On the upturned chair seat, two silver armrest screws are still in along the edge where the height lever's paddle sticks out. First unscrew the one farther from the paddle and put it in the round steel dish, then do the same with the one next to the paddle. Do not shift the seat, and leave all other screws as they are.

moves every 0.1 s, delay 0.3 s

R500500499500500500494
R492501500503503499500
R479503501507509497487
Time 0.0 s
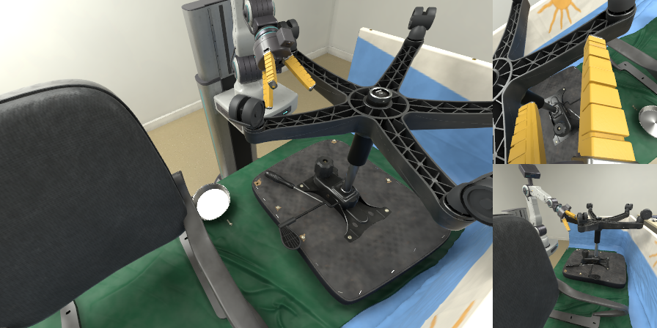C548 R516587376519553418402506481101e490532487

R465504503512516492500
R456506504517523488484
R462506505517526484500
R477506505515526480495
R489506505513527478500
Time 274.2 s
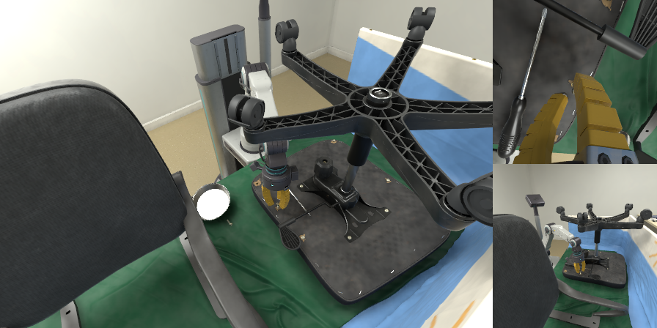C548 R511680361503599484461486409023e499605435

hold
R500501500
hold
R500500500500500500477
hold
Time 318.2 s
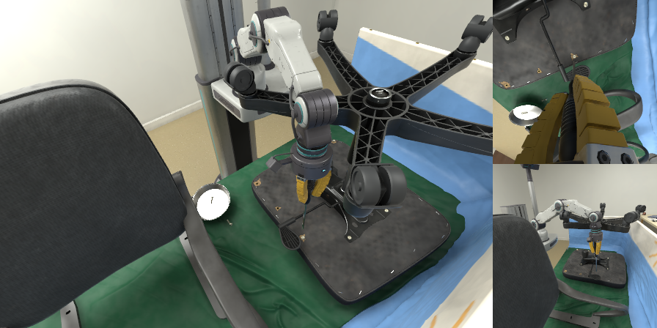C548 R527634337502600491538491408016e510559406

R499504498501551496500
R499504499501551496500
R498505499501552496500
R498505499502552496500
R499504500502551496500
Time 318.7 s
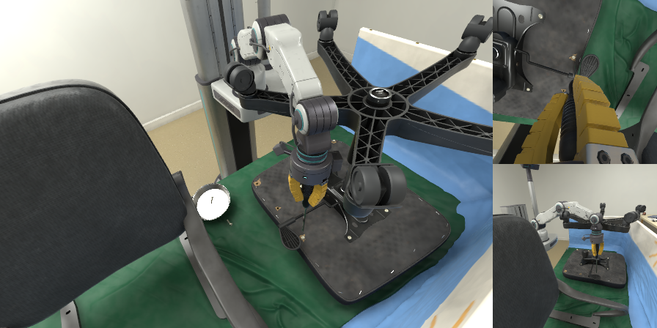C548 R527637336502600492447494415016e511563404

R499503500501551496500
R499503500501552496500
R499503501501552496500
R499503501501551496500
R500502501501551496500
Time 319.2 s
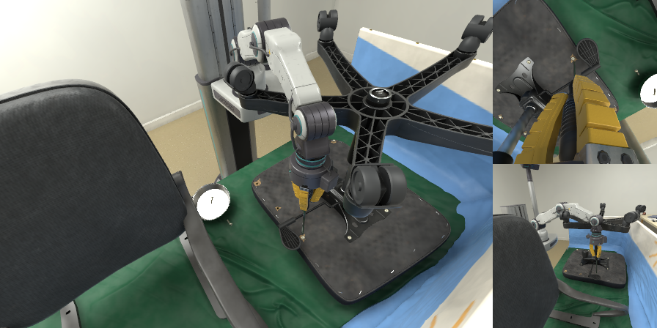C548 R527639336502600493400501496016e510564403

R500502501501551496500
R500503502501551496500
R500502502501551496500
R501502501501551496500
R501501501501551496500
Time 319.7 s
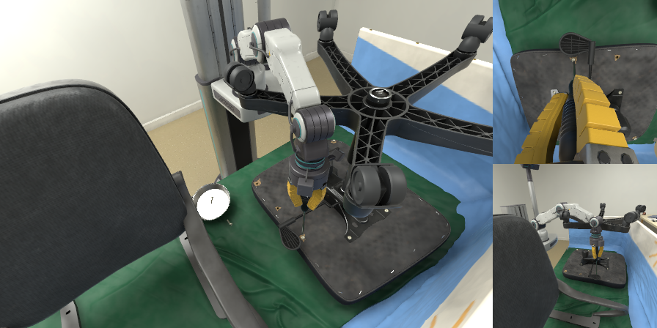C548 R527641336502600493440507580016e510565403

R501501501501551496500
R502500501501551496500
R502500501501547497500
R501500500501530498500
R500500500500511499500
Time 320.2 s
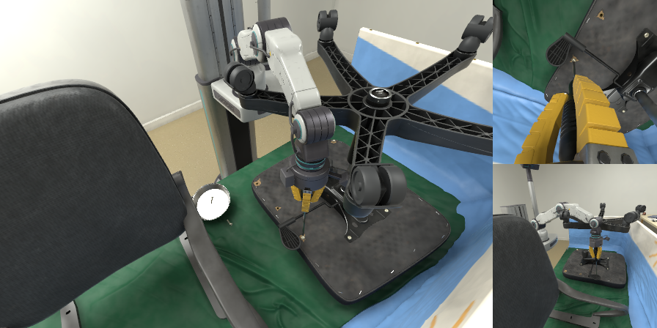C548 R527642337502600493531506595016e511564403

hold
hold
R499501500
R499504500
R499505500
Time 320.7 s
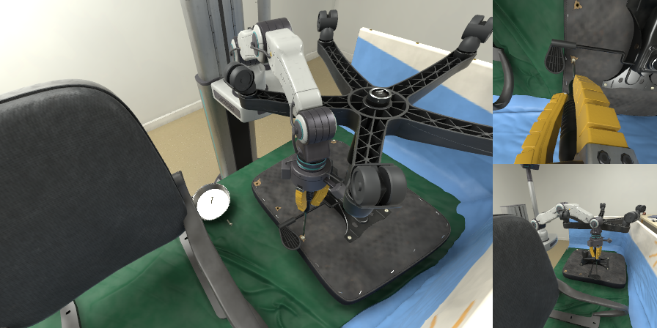C548 R528643337502600493563505577016e511564403

R499504500
R500503500
R500504500
R500505500
R500506500500498500500
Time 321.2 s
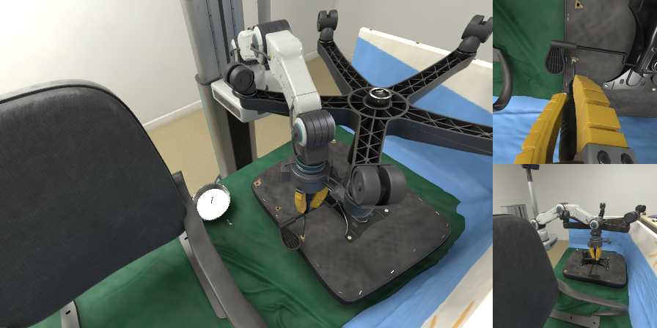C548 R527644336502600493563505578016e511565403

R499507500500484501500
R499506500500469503500
R499504500500462503500
R499504500500460503500
R499504500500460503500
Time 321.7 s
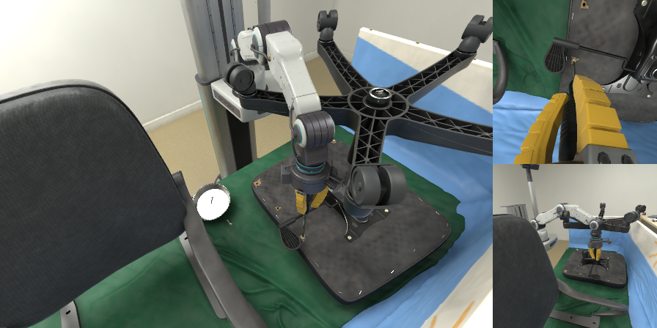C548 R527645336502600492550506587017e511566403

R499503499500459503500
R499503499499459503500
R499503499499459503500
R499503499500459503500
R499503499500462503500
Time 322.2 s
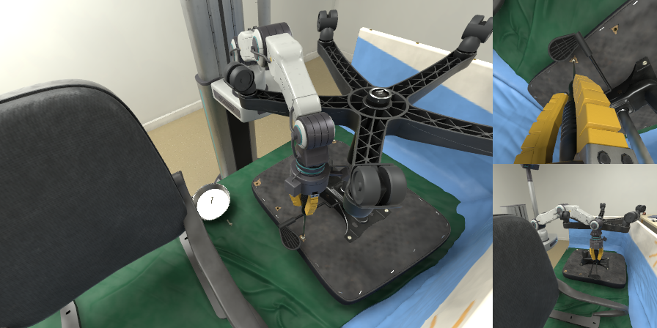C548 R527645336502600493486507599017e511567402

R498504500500476502500
R498504500500490501500
R498504500500497500500
hold
hold
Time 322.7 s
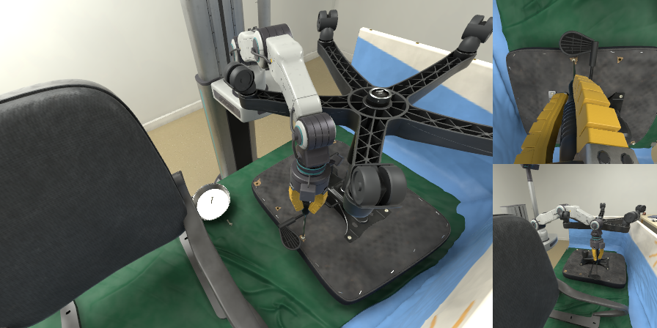C548 R528645336502600493429506570016e511567402

R499502499
R500501499
hold
R500502499
R500505499
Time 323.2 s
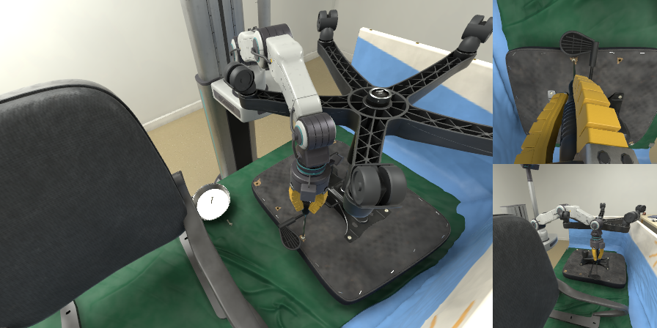C548 R528645336502600493428506569016e511567402

R500508499
R500510499
R500512499499496500500
R500513499499482501500
R500513499500470502500
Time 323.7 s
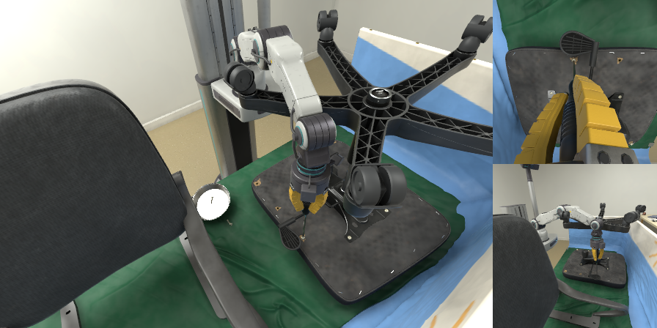C548 R528645336502600494428506569016e511568402

R500513498500476502500
hold
hold
hold
R499517499
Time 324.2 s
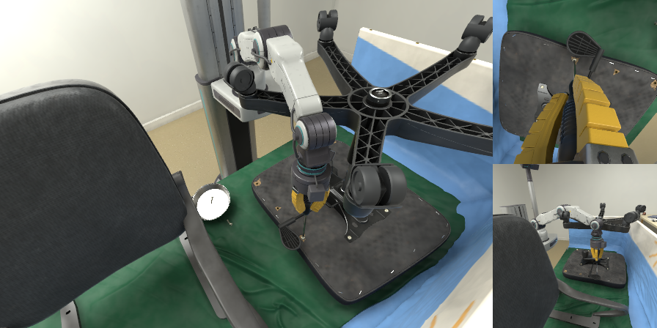C548 R528645335502600493411505546016e511568402

R499520499500494501500
R499520499500475502500
R499521499500454503500
R499521498500444504500
R499521499500442504500
R499521499500441504500
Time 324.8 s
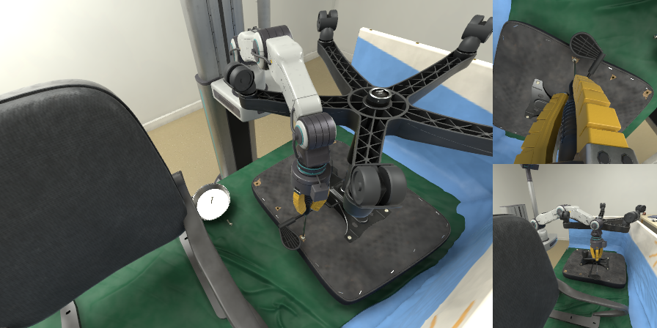C548 R528646336502600493403504525016e512569402

R499521499499445504500
R499521499500464502500
hold
hold
hold
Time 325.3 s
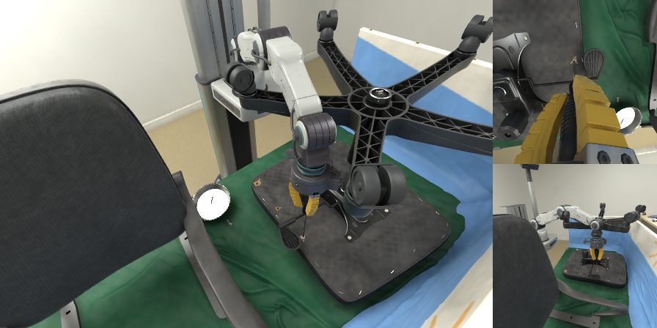C548 R528645336502600493424497435016e512569401

R499521499500476502500
R500521499500454503500
R500521499499446504500
R500521499499445504500
R500521499499446504500
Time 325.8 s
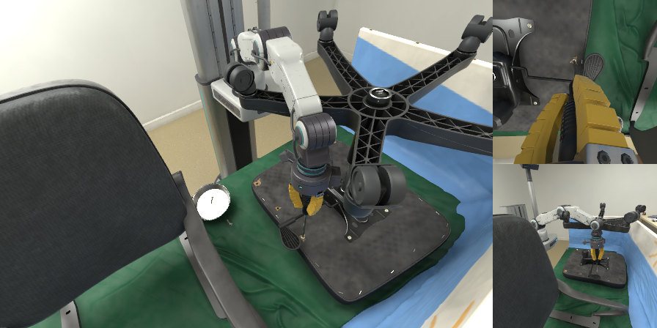C548 R528645335502600493444495417016e512569401

R500521499499447504500
R500521499499447504500
R500521499499446504500
R500521499499446504500
R500521499499447504500
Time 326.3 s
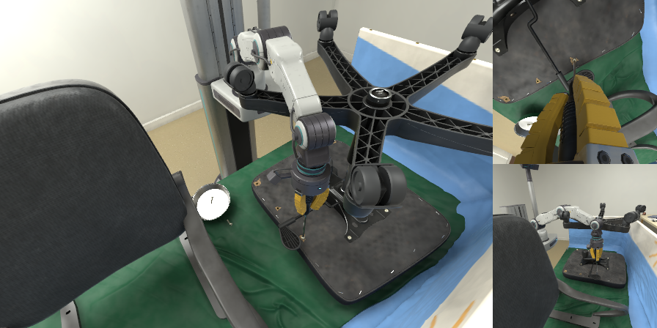C548 R528645336502600493539493408016e511569401

R500521499499447504500
R500521499499450504500
R500521499500468502500
R500521499500488501500
hold
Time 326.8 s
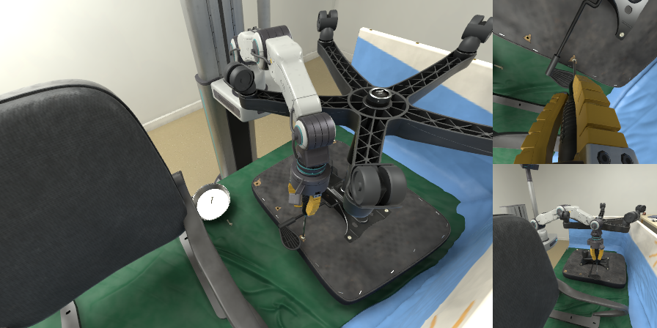C548 R528645335502600493598497481016e511569402

hold
R500512499501502500500
R500504499501505500500
R500498500500506500500
R499493501500510499500
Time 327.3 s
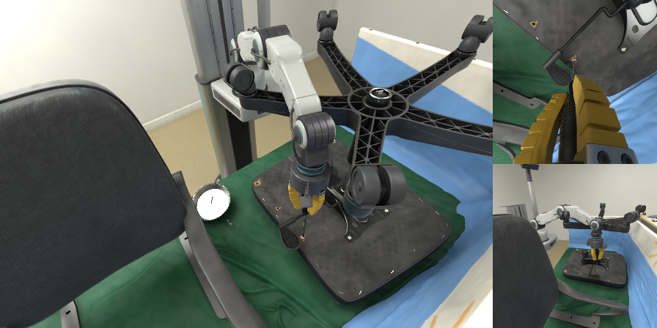C548 R528645336502600492600498499016e511568402

R500493501501527498500
R500496501501545497500
R500499501501552496500
R499499500501554496500
R499500500502554496500
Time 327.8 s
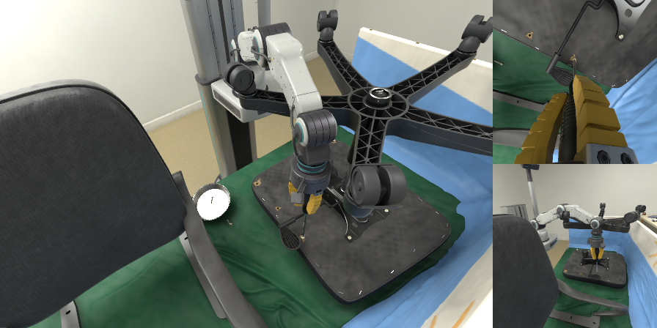C548 R528643335502600493594496467016e511567402

R500500500502554496500
R500500500501554496500
R500500501501554496500
R500500501501554496500
R500500500501554496500
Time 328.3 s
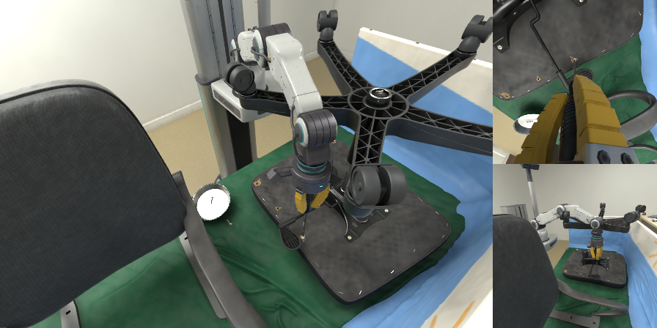C548 R528643335502600494522493403016e511567402

R500500500502555497500
R499500501502555496500
R499500500501554496500
R499499500501554496500
R500499500501554496500
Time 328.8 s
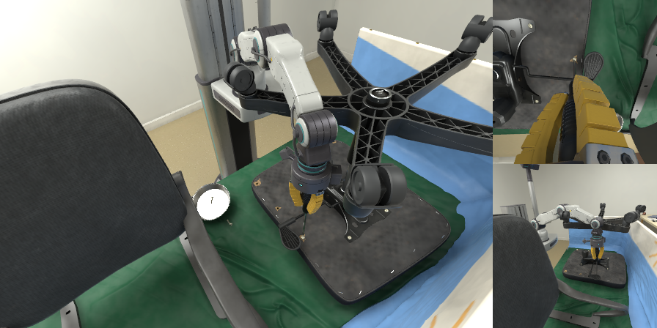C548 R528643336501600494428497431016e511567402

R500500500501554496500
R500500501501554496500
R500500501501554496500
R500499500501555496500
R500499500501555496500
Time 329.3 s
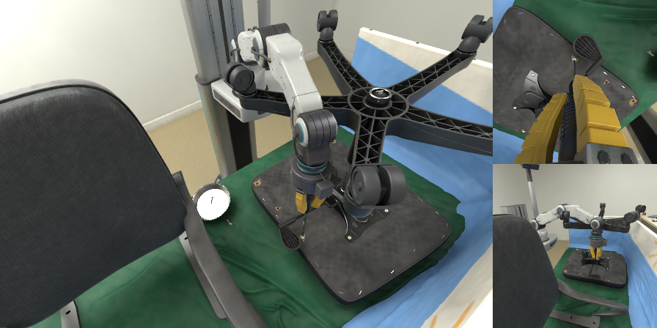C548 R528643336502600494403503524016e511567402

R499500500501554496500
R499500500501554496500
R500499500501554496500
R500499501501550496500
R500500501500532498500
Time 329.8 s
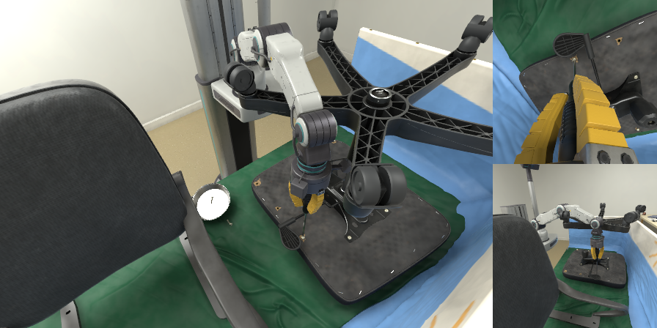C548 R528643335502600493471507595016e511567402

R499500500500512499500
hold
hold
R500501501
R500503501
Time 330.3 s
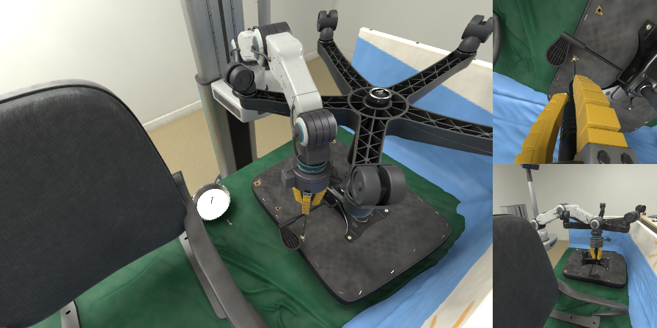C548 R528643335502600493529506595016e511566402

R500505500
R500506500500496500500
R500504500500477502500
R500504500499456503500
R500503500499446504500
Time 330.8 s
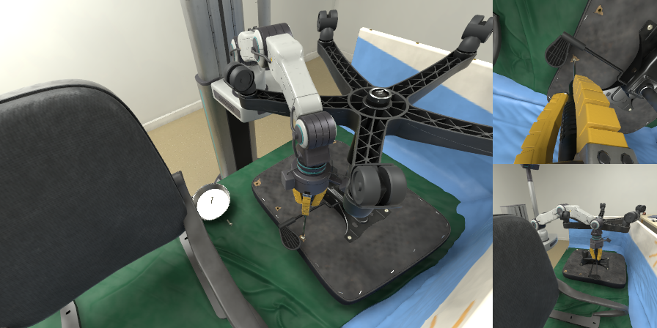C548 R528645335502600493529506596016e511567402

R499502500499445504500
R499502500499444504500
R499502500499444504500
R499502500499444504500
R499502500499444504500
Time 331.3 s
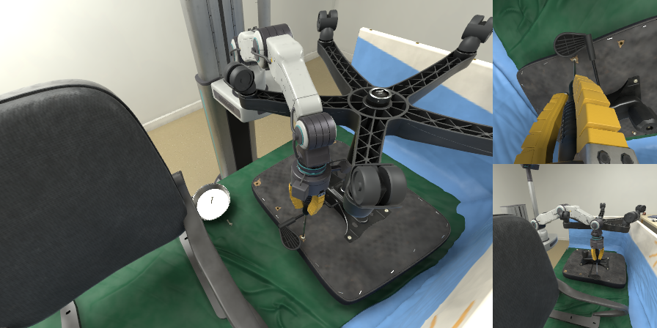C548 R528645335502600493447507585016e511567402

R499502500499444504500
R499502500500444504500
R499502500500443504500
R499502500499443504500
R499502500499444504500
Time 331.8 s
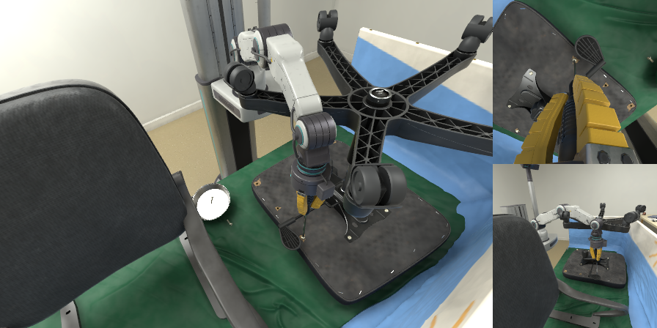C548 R528645335502600493400502498016e511567402

R499502500499444504500
R500502500499444504500
R500503500499444504500
R500503500499444504500
R500503500499443504500
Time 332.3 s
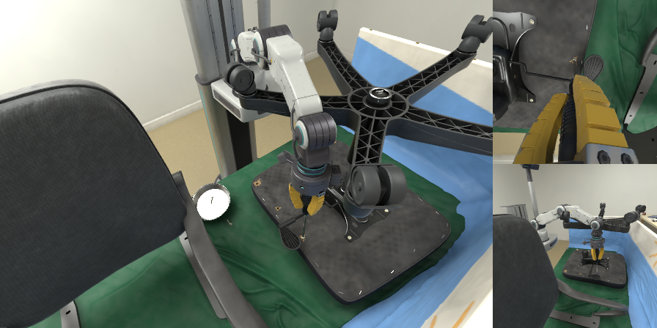C548 R528645335502600493452495412016e511568402

R500503500499443504500
R500503500499444504500
R500503501499444504500
R500503501499444504500
R500503500499444504500
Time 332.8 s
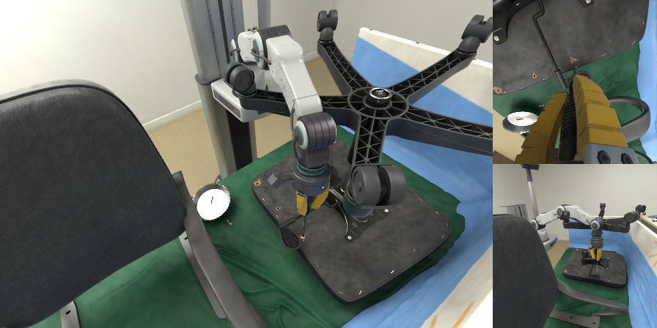C548 R528645335502600493543493410016e511568402

R500503500499447504500
R500503501499467502500
R500503501500488501500
hold
hold
